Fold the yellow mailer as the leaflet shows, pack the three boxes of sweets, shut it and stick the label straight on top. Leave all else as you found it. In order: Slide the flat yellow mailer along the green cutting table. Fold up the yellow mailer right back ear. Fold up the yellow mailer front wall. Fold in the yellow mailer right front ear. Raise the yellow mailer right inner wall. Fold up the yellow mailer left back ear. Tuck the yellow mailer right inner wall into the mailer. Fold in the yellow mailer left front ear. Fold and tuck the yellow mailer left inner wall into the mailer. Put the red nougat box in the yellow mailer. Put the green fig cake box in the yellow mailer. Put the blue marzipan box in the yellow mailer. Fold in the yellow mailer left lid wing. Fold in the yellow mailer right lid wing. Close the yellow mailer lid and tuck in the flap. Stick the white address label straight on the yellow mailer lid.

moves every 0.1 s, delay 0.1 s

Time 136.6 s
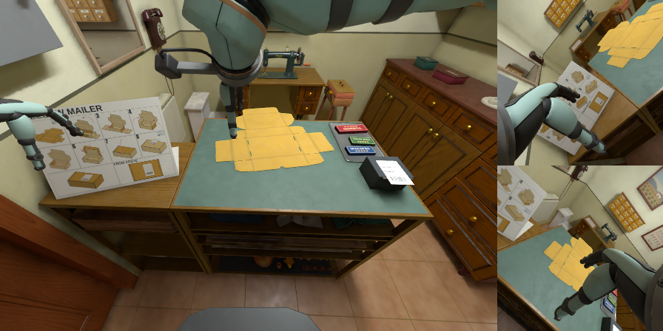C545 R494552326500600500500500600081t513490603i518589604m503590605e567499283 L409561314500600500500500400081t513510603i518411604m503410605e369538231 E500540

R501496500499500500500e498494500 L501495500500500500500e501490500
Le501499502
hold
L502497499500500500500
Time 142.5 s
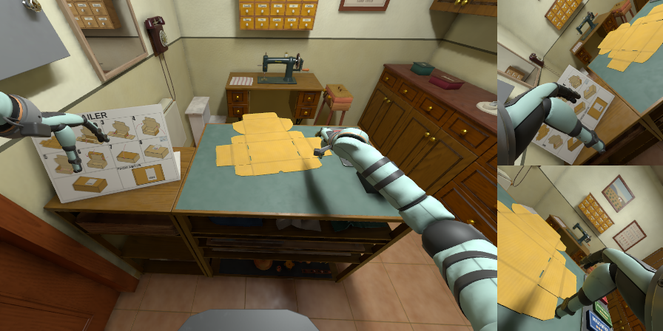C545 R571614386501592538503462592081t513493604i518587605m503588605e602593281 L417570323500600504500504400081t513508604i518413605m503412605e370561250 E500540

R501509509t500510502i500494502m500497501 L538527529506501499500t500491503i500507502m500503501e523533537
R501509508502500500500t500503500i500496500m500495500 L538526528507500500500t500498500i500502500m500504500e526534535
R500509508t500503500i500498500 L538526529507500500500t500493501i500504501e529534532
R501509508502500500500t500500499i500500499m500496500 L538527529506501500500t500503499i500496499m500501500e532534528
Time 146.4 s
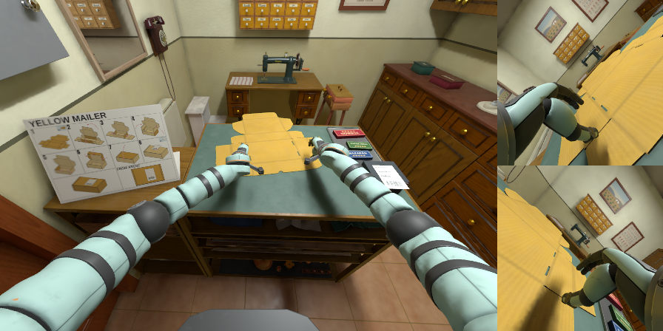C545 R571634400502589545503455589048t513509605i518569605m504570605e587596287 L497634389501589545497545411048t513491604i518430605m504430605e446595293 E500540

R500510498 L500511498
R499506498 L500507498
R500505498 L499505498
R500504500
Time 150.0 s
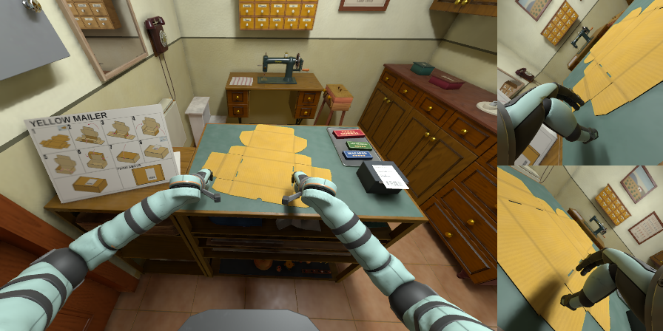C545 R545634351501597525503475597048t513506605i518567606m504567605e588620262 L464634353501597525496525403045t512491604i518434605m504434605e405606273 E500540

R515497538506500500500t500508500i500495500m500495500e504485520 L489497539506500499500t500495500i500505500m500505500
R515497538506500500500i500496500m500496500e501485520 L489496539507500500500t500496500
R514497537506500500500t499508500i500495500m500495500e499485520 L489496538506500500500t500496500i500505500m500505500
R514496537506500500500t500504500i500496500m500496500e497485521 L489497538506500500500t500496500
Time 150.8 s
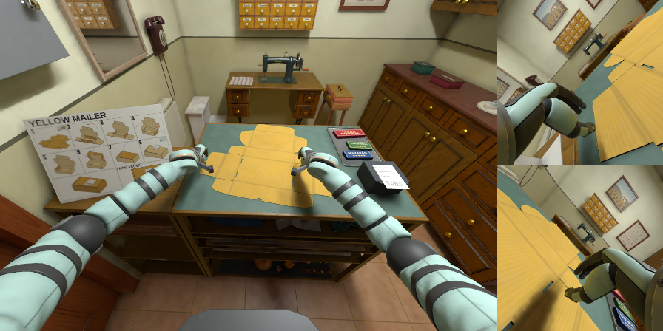C545 R556632383501592540503460592026t513519605i517557605m504558605e589607278 L455632387501592539496539408026t513481604i517442605m504442605e413596285 E500540

Rt500502500i501500500m500499500 Lt500498500i500501500m500501500
Rt500504499i500498499 L500498499t500495499i500503499
Rt500497501i500504501 Lt501490498i500506499m500503499
Lt500501500i500498500m499500500
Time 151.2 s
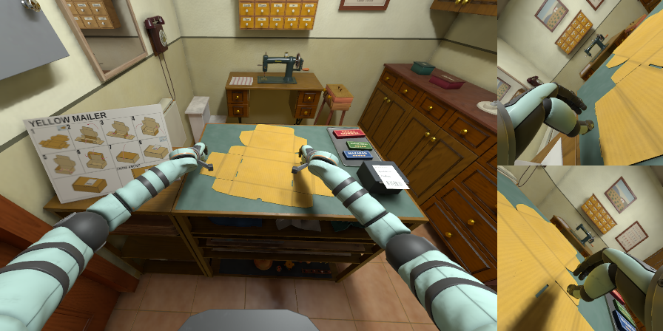C545 R557632385501591541503459591019t513524604i518554605m504556605e588606279 L454632389501592540496540409021t513478604i517445605m504443605e414596286 E500540

Lm500499500
L500499499
R500499499 L501499499
hold
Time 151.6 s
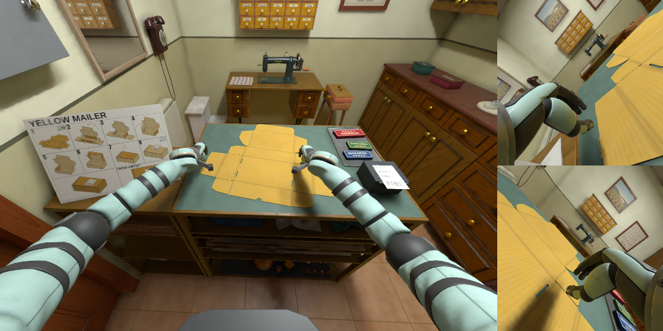C545 R557632385501591541503459591022t513522605i518557606m504556605e588606279 L454632389501592540496540409021t513477604i517444605m504443605e414595286 E500540

hold
hold
B505499494
B516498480
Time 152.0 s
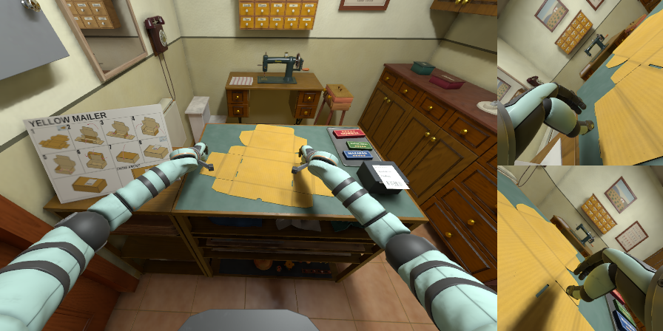C545 R557632385501591541503459591022t513522605i518557606m504556605e588606279 L455632389501591540497540409023t513478604i517443605m504443605e414596286 E500540

B526496466
R502503505 B530495462
B524496471
B511498486
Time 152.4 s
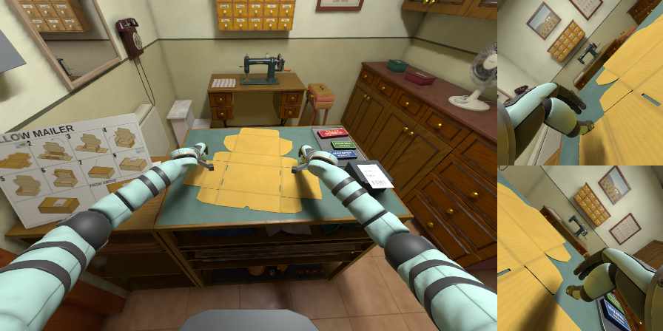C545 R557633386501592540503460591022t513522605i518557606m504556605e587605278 L455633389501592540496540408023t513478604i517443605m504443605e414595284 E500540

hold
hold
hold
hold
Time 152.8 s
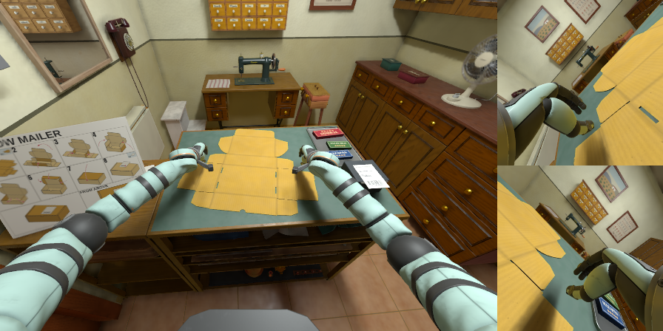C545 R557631385501591541503459591022t513522605i518557606m504556605e589606280 L455631389501591541497541409023t513478604i517443605m504443605e413596287 E500540

hold
R501502503500500500500
hold
hold
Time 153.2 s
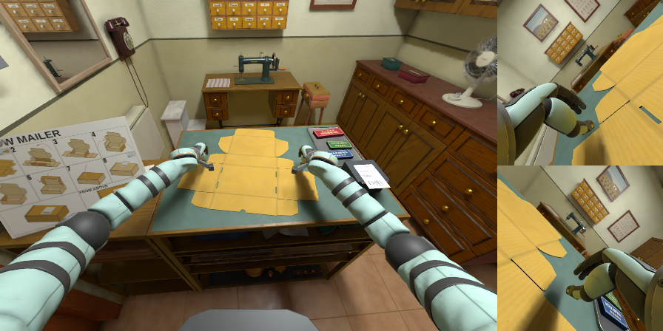C545 R557633385501591541503459591022t513522605i518557606m504556605e588605278 L455633389501592540496540408023t513478604i517443605m504443605e414595286 E500540

hold
R496499499502497500500i500499499 L497500506502497500500
R493502501503494500500t500501500 L494503516503494500500t500496500i500502500m500501500
R493503501503493500500i500499500 L494503519503493500500t500499500i500501500
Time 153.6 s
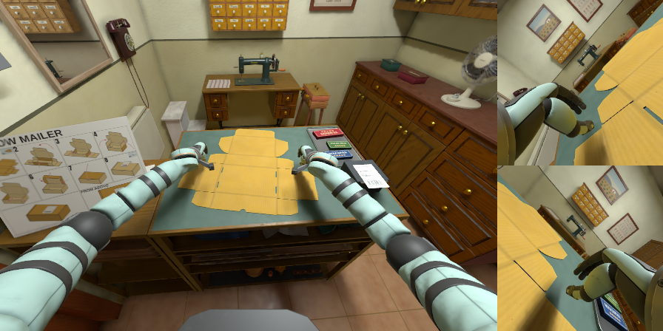C545 R556633386500590543500457590022t513522605i518556605m504556605e589606279 L454633392500591542499542409023t513478604i517443605m504443605e415596288 E500540

R493502499503493500500 L495502516504493500500t500495500i500503500
R496500498 L497500508t500501500i500500501
L498498501
R499498498 Li500499500
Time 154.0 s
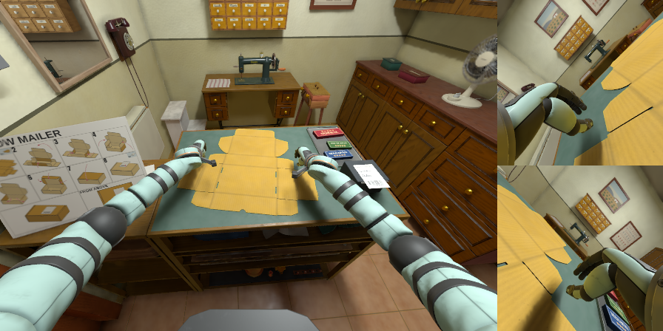C545 R553634386497589545494455589021t513523605i518556606m504556605e589606278 L451634397497589545506545411019t513476604i517445606m504444605e422596289 E500540

hold
L500499499
R500503500 L501503499
R500508501500499500500 L501507499500499500500
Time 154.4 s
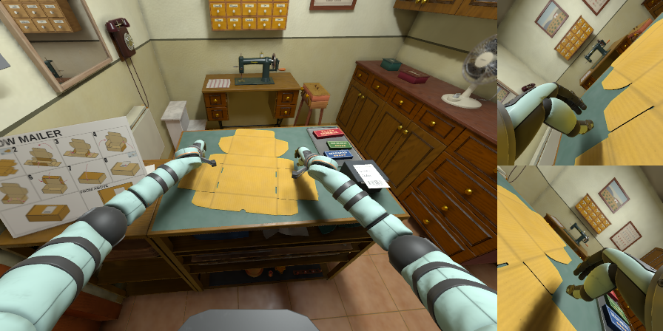C545 R553634386497589545494455589021t513523605i518556606m504556605e590606278 L452634398497589545506545411021t513477604i517444605m504444605e422596290 E500540

R500512500 L500511499
R500514500 L500513499
R499510500 L500511499
R500505499 L500506499
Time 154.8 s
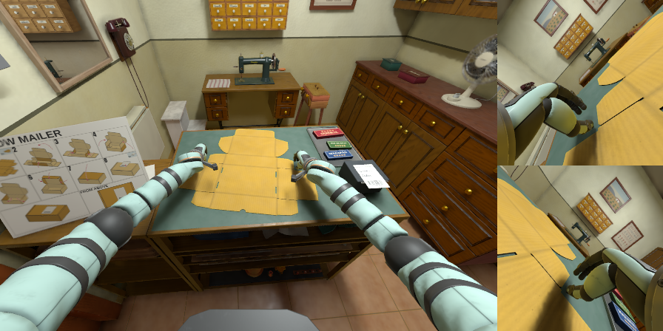C545 R553640386497589545493455589021t513523605i518556606m504556605e588607278 L452640398497589545507545411021t513477604i517444605m504444605e425597290 E500540

R500502498
Lt500501501
Rt499498500
Rt499497500
hold
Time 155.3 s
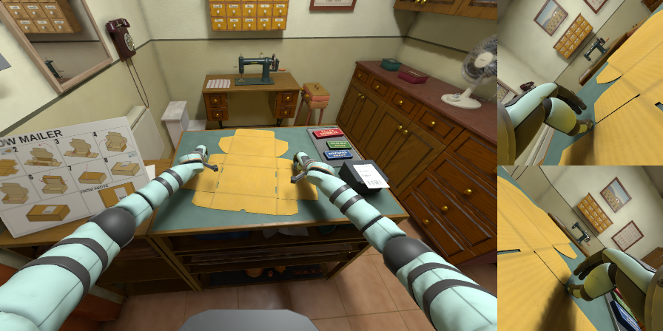C545 R553641387497589545493455589019t513525604i518556606m504556605e587607279 L452641398497589545507545411019t513476604i517444605m504444605e426597290 E500540

Rt499496501 L499500498t500503501
R500499498 L499500497
R499499496t499495501 L498500493
R498499493 L496499487t500506501
R496499489499500500500t500494501 L493499479499500500500t499507501
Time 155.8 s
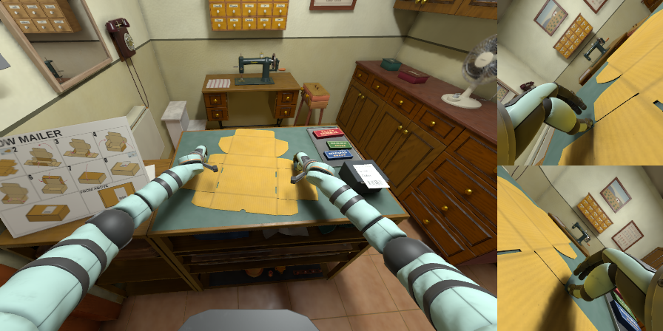C545 R553641386497589545493455589019t513525604i518556606m504556605e587607278 L452641397497589545507545411018t513474604i517444605m504444605e425598289 E500540

R493499486498500500500t500492501i500501499 L491499474497500500500t499508501i500499500m500499500
R491499482497500500500 L490499469497500500500e473507482
R490499479497500500500t500491501i500502500m500501500 L489500466497500499500t499508500i500499500
R488500477496500500500 L488500465496500499500t499507500i500499500
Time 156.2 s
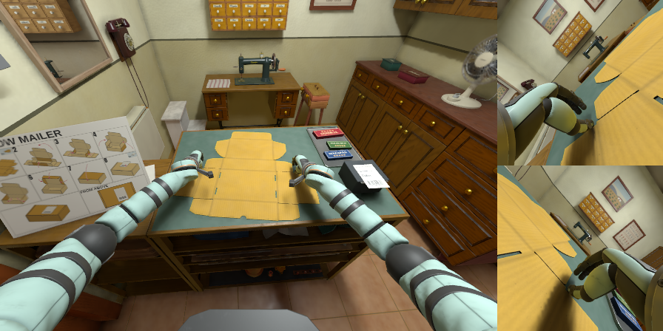C545 R551641380497590543493457590020t512523604i518556605m504556605e588610275 L448641386497590543507543410021t513477605i517444605m504443605e415602282 E500540

R487500476495500500500t501491501m500502500 L488500465496500500500t498508500i500499500m500499500
R486500475495500500500t501491501 L488500465496500500500i500499500
R486500475496500500500t502490501i500501500m500502500e500507491 L489500465496500500500t499507501i500498500m500498500
R487500474496500499500 L489500465496500500500
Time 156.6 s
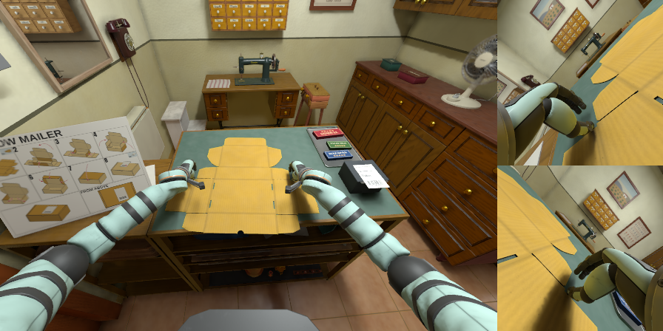C545 R546641370497593537493463593024t511521604i518558605m504558605e589614270 L443641372497593538508538408025t512480604i518442605m504442605e404606272 E500540

R489501474495500499500t503490501i500502500m500502500 L490500465496500500500t500507501i500498500m500498500e479500478
R490501476496500500500 L491501465496500500500e480498479
R493501477496500500500t503490501i500502500 L492501466496500500500t501507500i500499500m500498500
R495501480t504491501 L495501469496500500500i500499500m500499500
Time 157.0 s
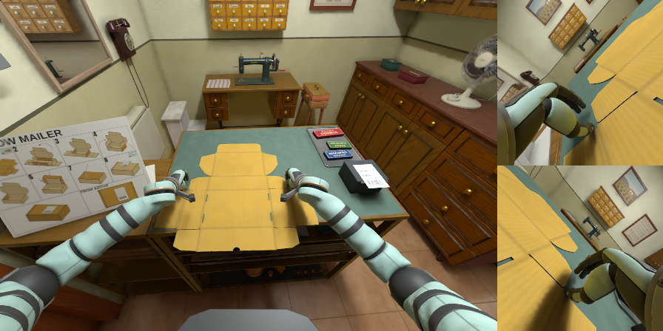C545 R541641360498595532493468594029t511519604i518560605m504560605e589617265 L439641357497594533508533406029t511482604i518440605m504440605e395606262 E500540

R497501484498500500500t503491501 L497501474497500500500
R499501488498500500500 L499500481498500500500t501506501
R500500492 L501499488498500500500
R500492498499500500500 L501491495t502505501
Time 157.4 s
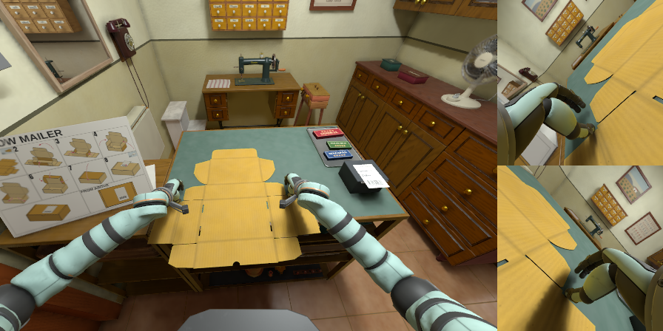C545 R540641353498596528493471596031t513517605i518561605m504560605e589619262 L437641346498596529508529405032t512484604i518439605m504439605e390606255 E500540

R500483502t502493500 L501482501
R500476503t500501500 L501476503t501498500
R500477502t498507499 L500477502t500495499
R500485501 L500485501
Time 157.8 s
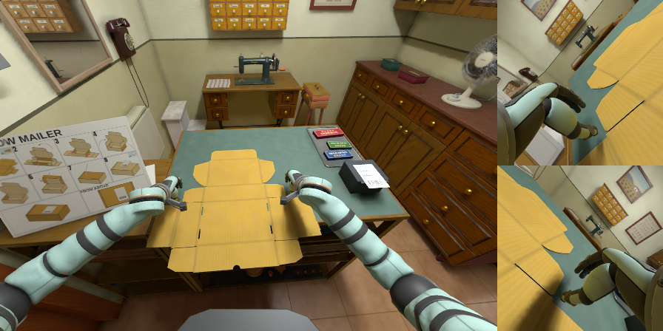C545 R540635353498596527493473596038t515510605i518561605m504560605e589618263 L438635345498596528508528404036t513488605i518439605m504439605e389604256 E500540

R500494499
Rt499503500 L500498499t499498500
hold
Rt500501500
hold
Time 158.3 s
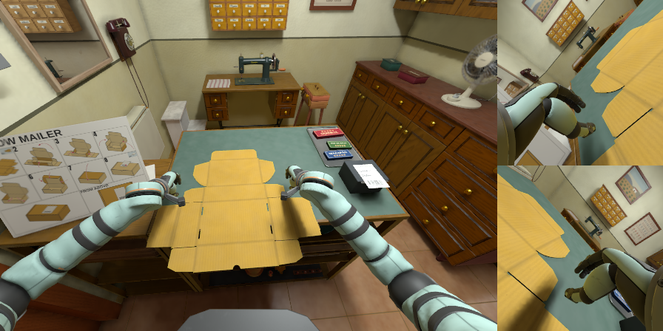C545 R539632354498596528492472596030t513518605i518561605m504560605e588617265 L437631346498596528508528404030t513482604i518439605m504439605e389603257 E500540

R501498500
hold
R501499499
R501499499
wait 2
R501499500 L501498500
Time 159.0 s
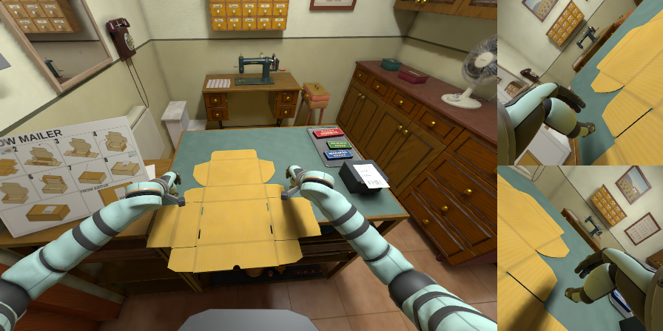C545 R540631354498596528492472596030t513518604i518561605m504560605e589617265 L437631346498596528508528404030t513482604i518439605m504439605e389603257 E500540

R502499501 L502498502e500496505 B498500501
R503498503 L503498505500501500500e501496507 B496500502
R504498504500501500500 L504498507 B493501503
R505498506 L505498508 B491501504
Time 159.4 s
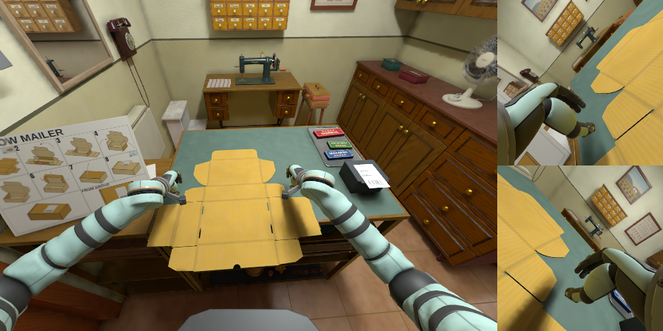C545 R541632355498596527493473596030t513518604i518561605m504560605e589617265 L438631348498596528507528404030t512482604i518439605m504439605e389602258 E500540

R505497507501501500500 L505498510500501500500 B489501505
R507498509 L507498513 B488501506
R508499511500501500500 L508498515500501500500 B487501507
R509499512500502500500 L508498517500502500500 B486501507
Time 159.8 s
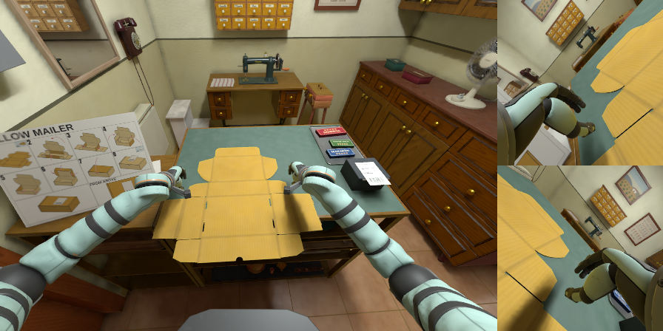C545 R543632360499596528494472596030t513518604i518561605m504560605e589616268 L441631354498596527506527404030t512482604i518439605m504439605e393602264 E500540

R509498512500502500500e503492509 L509499517 B485501507
R509498511 L509498516501501500500 B485502507
R509498511500501500500 L509498516501502500500 B485502507
R508498511500502500500 L508498516 B485501507
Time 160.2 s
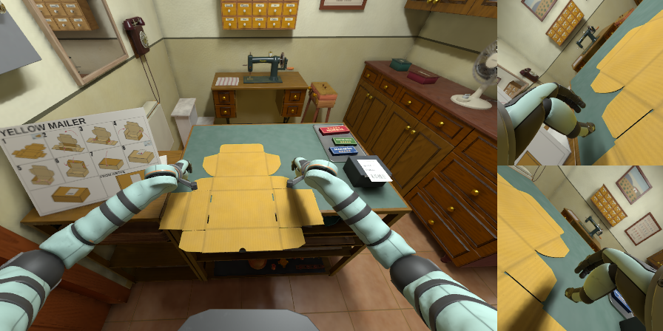C545 R547632365499596527496473596030t513518604i518561605m504560605e590612271 L444631362499596528504528404030t512482604i518439605m504439605e397602270 E500540

R508498511 L508498515500501499500 B486501507
R508498510501501500500 L508498514500501500500 B487501506
R507499509 L507498513500501500500 B489501505
R506499507500501500500 L506498510501501500500 B490501504
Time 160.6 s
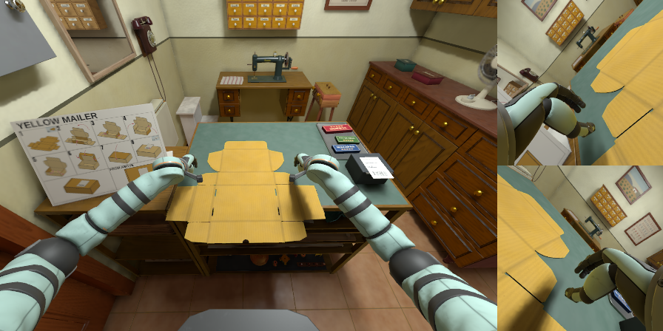C545 R550632370500596528498472596030t513518604i518561605m504560605e590610274 L448632369499596527502527404030t512482604i518439605m504439605e402601276 E500540

R504498505 L504499508501501500500 B492501504
R503498503500501500500 L503499505 B495500503
L502498502 B497500502
R502499501
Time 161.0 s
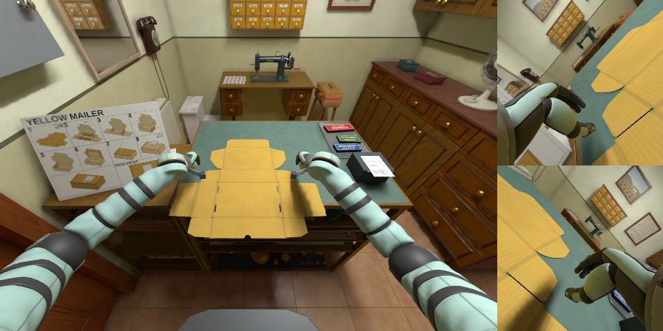C545 R552631373500596527499473596030t513518604i518561605m504560605e590609275 L450631372500596528501528404030t512482604i518439605m504439605e405600278 E500540

R501499500
hold
L500498499
L500498499
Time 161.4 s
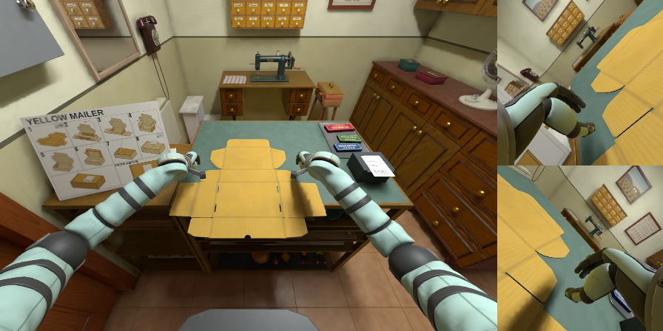C545 R552632373500596527500473596030t513518604i518561605m504560605e590609275 L450631372500596528501528404030t512482604i518439605m504439605e405600277 E500540

hold
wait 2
Re489508498
Re479514495
Re478513495
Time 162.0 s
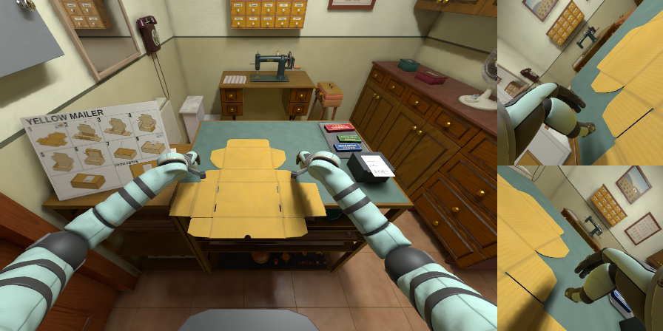C545 R552632373500596527500473596030t513518604i518561605m504560605e588610274 L450631372500596528501528404030t512482604i518439605m504439605e405600278 E500540

hold
hold
hold
R500498499502497501500t500499500i500501500m500501500 L505498496500501500500t500501500i500498500m500498500
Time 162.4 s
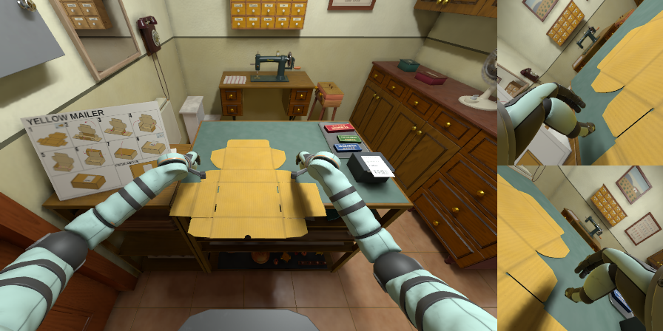C545 R552632373500596527499473596030t513518604i518561605m504560605e583614273 L450632372500596528501528404030t512482604i518439605m504439605e405600278 E500540

R500498499503493501500t500497500i500502500m500503500 L511498493500503500500t500503500i500497500m500497500
R500498500504489502500 L518499489499505500500t500504500i500496500m500496500
R500498500506485503500i500502500m500503500 L523499486498506501500t500503500i500498500m500498500
R500499500507483504500t500498500i500502500m500502500 L526499485498507501500t500505500i500496500m500496500
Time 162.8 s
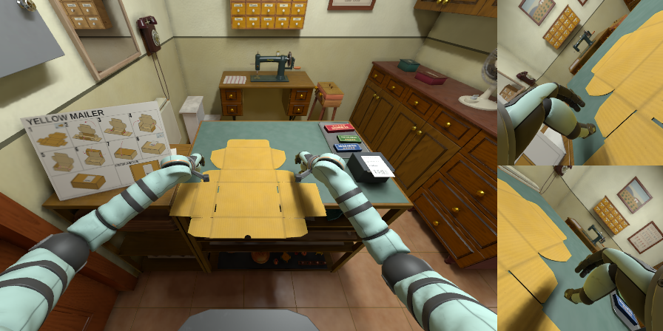C545 R552631373494595532488468594035t513516604i518563605m504563605e587613272 L455632369501596527496527404036t512485604i518436605m504436605e405601277 E500540

R500499500507483504500t500498500i500503500m500502500 L527499485499507500500t500502500i500498500m500498500
R500498501507483504500t500497500i500503500m500503500 L526500485499507500500t500506500i500494500m500494500
R500498501507482504500m500502500 L526500485498507500500t500502500i500498500m500498500
R500498500507482504500t500497500i500503500m500503500e519481506 L526499485498507500500t500507500i500494500m500494500
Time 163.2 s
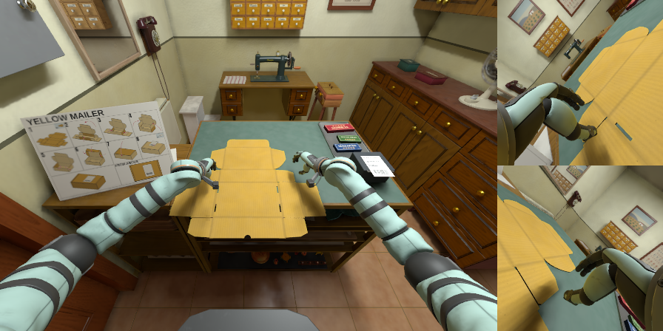C545 R551631374480590538466457584040t512513604i518566605m504566605e596609271 L467632362503597525485525404045t512489604i518432605m504432605e408603278 E500540

R500498500507483504500 L525499485499507500500t500502500i500498500m500498500
R501498501507483504500t500496500i500503500m500503500 L525500485498507500500t501507500i500493500m500493500
R501498502507483503500t500498500 L525500485498507500500t501502500i500498500m500498500e509500505
R499498502507483503500t500496500i500503500m500503500 L526500485498507501500t500507500i500493500m500493500e509500505
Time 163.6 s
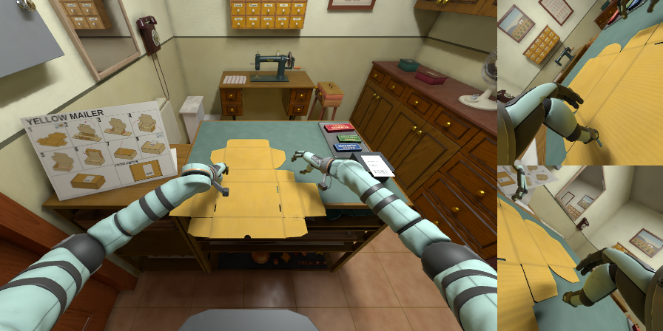C545 R551631375465585540449447568046t512510604i518569605m504569605e602602273 L478633356505598522475522406055t513494605i518427606m504427605e411604278 E500540

R498499501507484504500t500498500 L526499484499507500500t500503500i500498500m500498500e511501505
R497505500505487503500t500497500i500503500m500502500 L525499484499507500500t500508500i500493500m500493500
R496510499504491502500 L525499485498507500500t500503500i500497500m500497500
R496511499i500501500m500501500 L525500485498507500500t500507500i500493500m500493500
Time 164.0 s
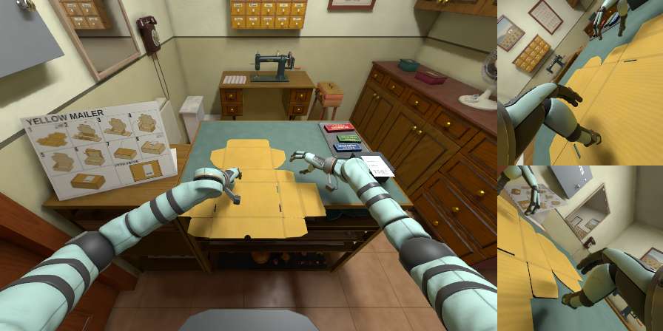C545 R550633376452579538439439551051t512508604i518571605m504571605e594604277 L490633349506598519465520409066t513500605i518421606m504422605e416605280 E500540

R496509499 L526499485498507500500t500503500i500497500m500497500
R498505498 L526499485498507500500t500506499i500494499m500493500
L525500485499507500500t500503500i500497500m500496500
L522503486499506500500t500506499i500495499m500494500
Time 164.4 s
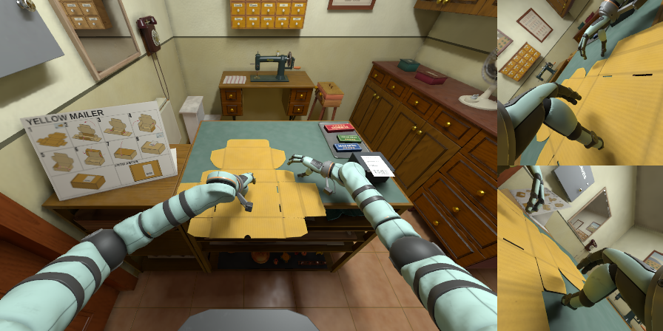C545 R549637376451578538439438549053t512507605i518572605m504572605e590606278 L502634343508599515455517412078t512506604i518415605m503415605e422606282 E500540

L519506488499505500500t500502500i500499500m500498500
L512508492500503500500t500503499i500498499m500497500
L505509496501502500500
R499498499 L501506497502501498500
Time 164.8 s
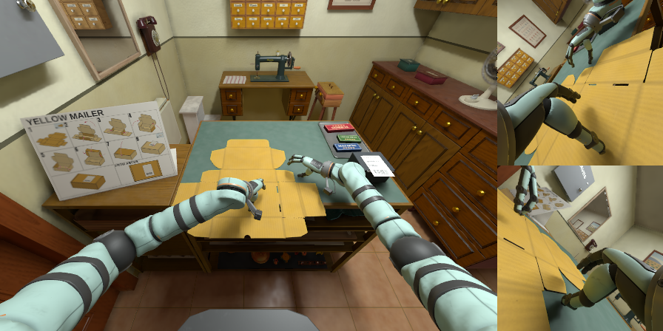C545 R549637376451579538439438549053t512507605i518572605m504572605e590606278 L509637339508599515450517415081t512510603i518413605m503411605e426608282 E500540

L499503498504500497500
L499502499506500496500
L499502499508500495500
L499502498507500496500
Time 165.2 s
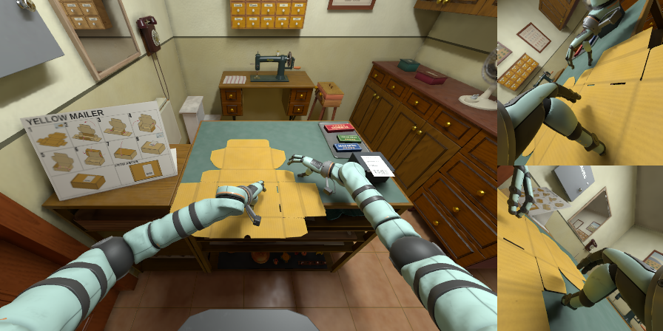C545 R549637376451579538438438549053t512507605i518572605m504572605e590606278 L509639339513597521450525417081t512511603i518415605m503411605e425610279 E500540

L499502498505500497500
hold
hold
Lt501499501
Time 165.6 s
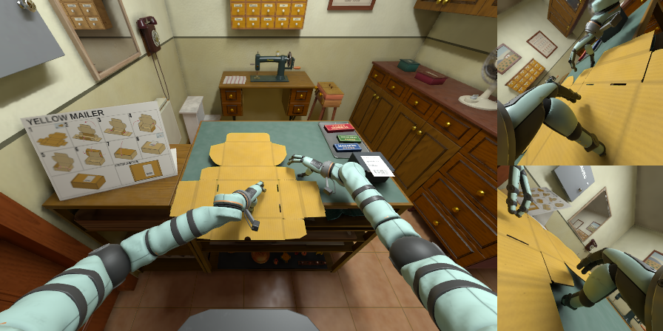C545 R549637376451579538438438549053t512507605i518572605m504572605e590606278 L510640339516595527451532419081t512511603i518415605m503411605e424612276 E500540

hold
hold
Lt501498501
hold
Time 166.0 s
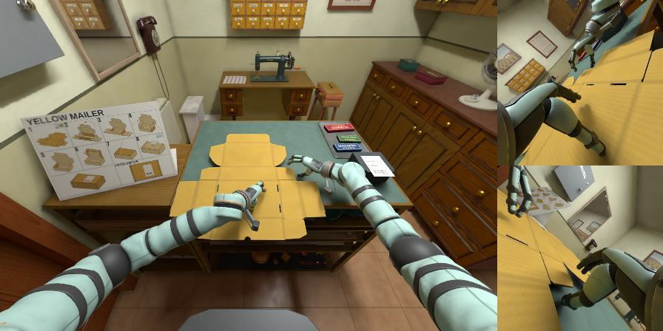C545 R549637376451579538438438549053t512507605i518572605m504572605e590606278 L509640339516595527451531419081t512511603i518415605m503411605e424612276 E500540

R499498499
Lt501499501
hold
hold
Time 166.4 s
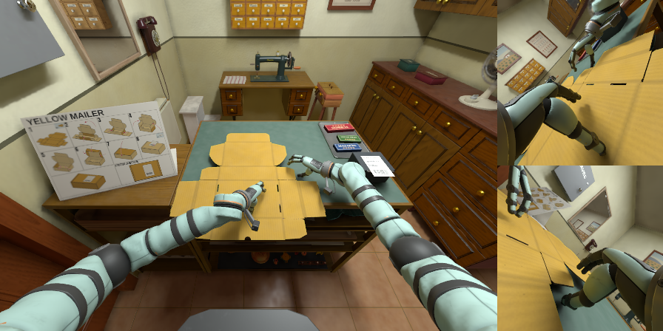C545 R549637376451579538438438549053t512507605i518572605m504572605e590606278 L509640339516595527451531419081t513511603i518415605m503411605e424612276 E500540

L499500500t501498501
L499501500
L499502500
hold
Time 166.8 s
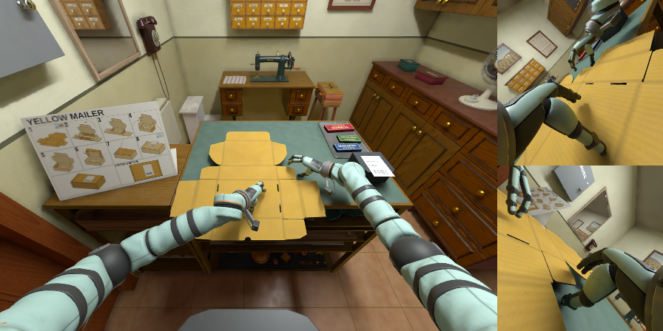C545 R549637376451579538438438549053t512507605i518572605m504572605e590606278 L509640339516595527451531419081t513511603i518415605m503411605e424612276 E500540

R499498499
hold
hold
R497498499 L499500499500499500500
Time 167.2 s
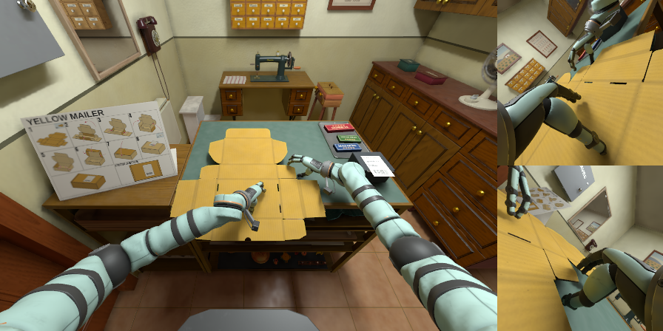C545 R549637376451579538438438549053t512507605i518572605m504572605e590606278 L509641339516595527451531419081t514511603i518415605m503411605e424613276 E500540

R493499499 L499501500498499501500
R488499499 L500502500496500503500
R486499499500499500500 L500502500494500504500t500499500
R488499499 L500502499494500503500t499499500e504493509
